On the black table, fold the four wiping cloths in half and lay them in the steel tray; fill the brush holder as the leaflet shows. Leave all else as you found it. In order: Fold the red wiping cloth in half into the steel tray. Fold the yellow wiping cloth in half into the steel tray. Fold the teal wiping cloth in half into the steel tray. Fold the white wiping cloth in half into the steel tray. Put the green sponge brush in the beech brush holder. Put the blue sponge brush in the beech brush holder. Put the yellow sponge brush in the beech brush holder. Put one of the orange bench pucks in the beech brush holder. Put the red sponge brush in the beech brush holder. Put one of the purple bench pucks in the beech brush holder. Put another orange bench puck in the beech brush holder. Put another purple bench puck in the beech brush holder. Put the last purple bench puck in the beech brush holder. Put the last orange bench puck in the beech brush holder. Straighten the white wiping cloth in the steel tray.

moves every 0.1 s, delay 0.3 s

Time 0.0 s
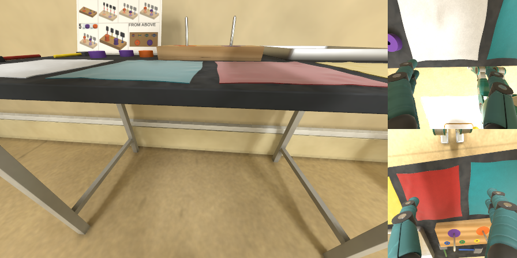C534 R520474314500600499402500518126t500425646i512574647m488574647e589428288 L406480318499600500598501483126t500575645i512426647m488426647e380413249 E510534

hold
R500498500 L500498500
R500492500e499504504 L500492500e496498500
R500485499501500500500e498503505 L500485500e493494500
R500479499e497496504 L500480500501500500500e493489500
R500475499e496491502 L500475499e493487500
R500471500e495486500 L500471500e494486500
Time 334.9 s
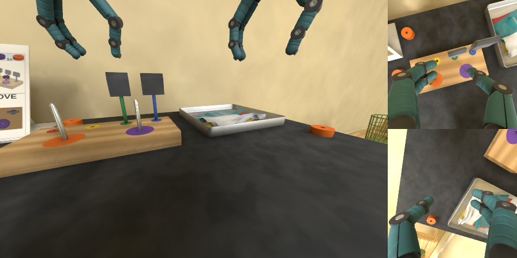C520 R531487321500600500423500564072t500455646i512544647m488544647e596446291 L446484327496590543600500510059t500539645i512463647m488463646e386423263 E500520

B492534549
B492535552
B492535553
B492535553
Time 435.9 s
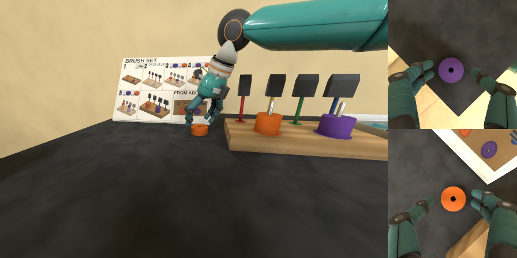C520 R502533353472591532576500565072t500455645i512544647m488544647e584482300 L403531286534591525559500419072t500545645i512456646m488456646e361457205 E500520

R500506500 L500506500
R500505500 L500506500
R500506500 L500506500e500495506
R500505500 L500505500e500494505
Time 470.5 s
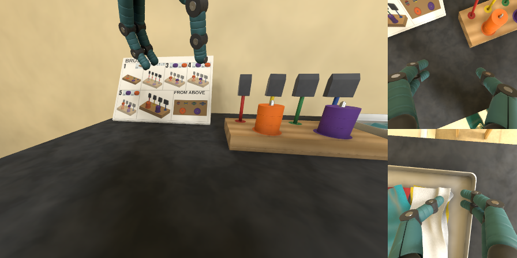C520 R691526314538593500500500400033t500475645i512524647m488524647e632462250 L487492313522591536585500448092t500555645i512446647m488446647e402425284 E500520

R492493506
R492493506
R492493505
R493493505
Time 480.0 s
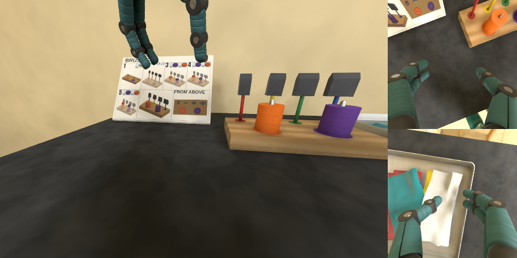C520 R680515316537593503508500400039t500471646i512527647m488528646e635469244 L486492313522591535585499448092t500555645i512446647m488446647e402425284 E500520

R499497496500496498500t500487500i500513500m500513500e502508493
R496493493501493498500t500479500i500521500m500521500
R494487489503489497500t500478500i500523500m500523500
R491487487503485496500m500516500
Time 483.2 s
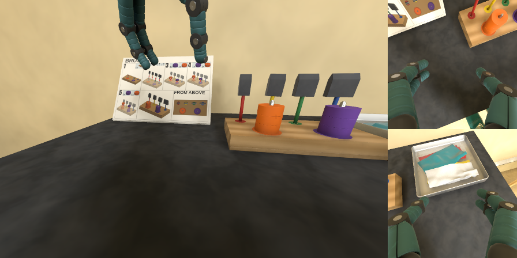C520 R655499286526574562593499463092t500445646i512554647m488554647e628502192 L487492313522591536585500448092t500555645i512446647m488446647e402425284 E500520

done
